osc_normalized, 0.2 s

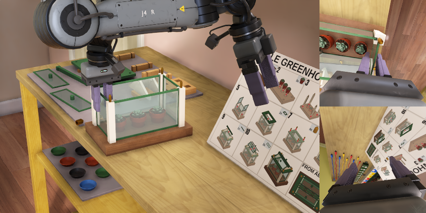R 406 -304 261, 32 -22 -92, 56 83 0, 94. L 79 21 111, 0 0 -100, -96 -27 0, 22. Base. Camera -17 -1251 688, 18 89 -42, 98 -20 0

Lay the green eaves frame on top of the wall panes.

[0.000, 0.000, 0.000, 0.000, 0.000, 0.000, -1.00, 0.002, -0.006, 0.150, 0.000, 0.000, 0.000, 0.54, 0.000, 0.000, 0.000]
